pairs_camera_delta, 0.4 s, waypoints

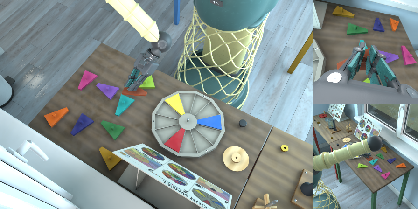R -109 -83 1257, -56 75 34, -66 -66 36, 13. Camera 1977, -4 -48 -88

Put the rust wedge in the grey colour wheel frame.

position x=+86 y=+101 z=-57 rotation rx=-0.5 ry=-15.4 rz=-24.3 grip=-13
